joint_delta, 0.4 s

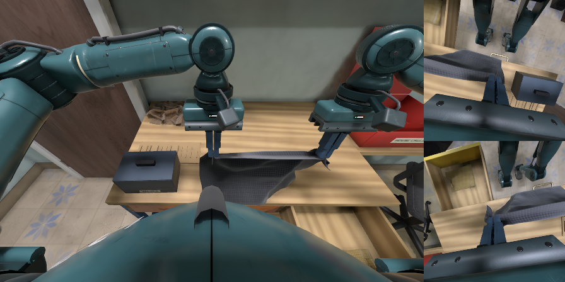R joints 83 66 -68 124 107 -110 61, 322 -266 1012, -19 0 -98, -1 100 0, 2. L joints 94 16 -81 107 108 -97 94, 324 -4 1015, -19 -1 -98, 0 100 -1, 2. Torso joints 372. Base. Head 0 49. Camera 108 0 1297, 66 0 -75, 0 -100 0

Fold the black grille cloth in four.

R496473456445428537454498 L482500474448443508436498 T498 B500500500
